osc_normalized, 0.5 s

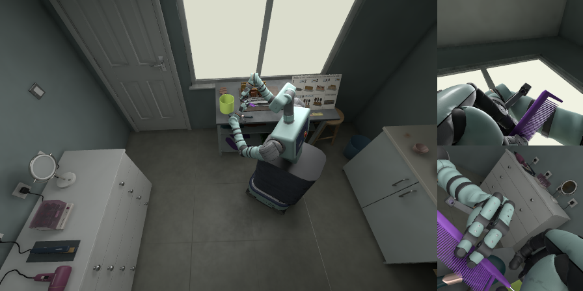R 530 -201 914, -2 10 -99, 35 93 9, 14, tips 14 21 91, 14 58 92, 6 36 62. L 477 -194 923, -16 -98 -14, -3 15 -99, 0, tips 13 -31 105, 17 -41 105, 4 -42 105. Base. Camera 11 900 1996, 34 -46 -82, -83 -55 -4

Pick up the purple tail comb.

[0.003, -0.004, 0.063, 0.000, 0.000, 0.000, 0.65, 0.000, 0.000, 0.000, 0.000, 0.000, 0.000, 0.000, 0.000, 0.000, 0.000, 0.000, 0.000, 0.000, 0.000, 0.000, 1.00, 0.000, 0.000, 0.000, 0.000, 0.000, 0.000, 0.000, 0.000, 0.000, 0.000, 0.000, 0.000]
